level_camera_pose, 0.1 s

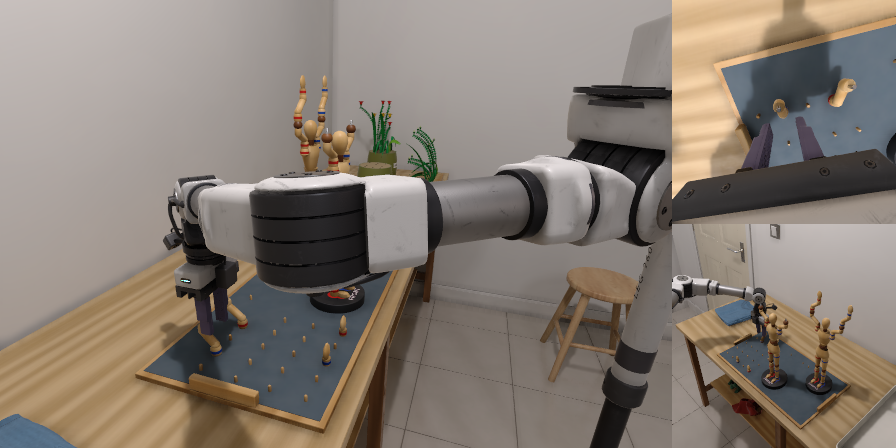R -206 404 616, 1 100 1, 32 -2 95, 33. Base. Camera 486, 0 34 94, 100 -1 0
R449601404501600501532498595033 B500500500

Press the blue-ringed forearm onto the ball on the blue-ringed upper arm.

R449609404501600501532498595033
